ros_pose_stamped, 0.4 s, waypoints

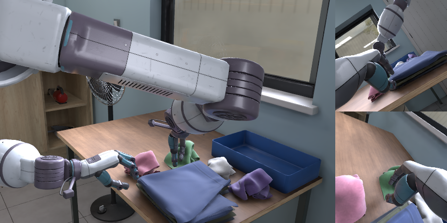R 670 64 41, -2 0 -100, 73 68 -1, 33, tips 21 31 153, 30 85 154, 6 85 154. L 401 -31 80, 69 -7 -72, -72 7 -69, 22, tips 21 -37 153, 30 -79 155, 6 -79 154. Base. Camera -48 -844 619, 56 77 -31, 81 -59 2
right_pose: {position: {x: 0.6699, y: 0.0644, z: 0.0410}, orientation: {x: -0.401, y: -0.916, z: 0.005, w: 0.006}}
right_gripper: {position: 0.0333}
right_thumb: {thumb_x: 0.0214, thumb_y: 0.0312, thumb_z: 0.1530}
right_index: {index_x: 0.0299, index_y: 0.0847, index_z: 0.1544}
right_middle: {middle_x: 0.0059, middle_y: 0.0850, middle_z: 0.1543}
left_pose: {position: {x: 0.4008, y: -0.0315, z: 0.0803}, orientation: {x: -0.625, y: 0.685, z: -0.278, w: 0.251}}
left_gripper: {position: 0.0221}
left_thumb: {thumb_x: 0.0213, thumb_y: -0.0367, thumb_z: 0.1532}
left_index: {index_x: 0.0299, index_y: -0.0793, index_z: 0.1548}
left_middle: {middle_x: 0.0058, middle_y: -0.0792, middle_z: 0.1543}
base: {forward: 0.0000, left: 0.0000, turn_left: 0.000}

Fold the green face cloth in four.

right_pose: {position: {x: 0.6721, y: 0.0652, z: 0.0352}, orientation: {x: -0.401, y: -0.916, z: 0.004, w: 0.006}}
right_gripper: {position: 0.0330}
right_thumb: {thumb_x: 0.0214, thumb_y: 0.0314, thumb_z: 0.1530}
right_index: {index_x: 0.0299, index_y: 0.0847, index_z: 0.1541}
right_middle: {middle_x: 0.0059, middle_y: 0.0849, middle_z: 0.1543}
left_pose: {position: {x: 0.4006, y: -0.0314, z: 0.0801}, orientation: {x: -0.625, y: 0.685, z: -0.278, w: 0.251}}
left_thumb: {thumb_x: 0.0213, thumb_y: -0.0368, thumb_z: 0.1532}
left_index: {index_x: 0.0300, index_y: -0.0792, index_z: 0.1548}
left_middle: {middle_x: 0.0058, middle_y: -0.0793, middle_z: 0.1549}
base: {forward: 0.0000, left: 0.0002, turn_left: 0.000}
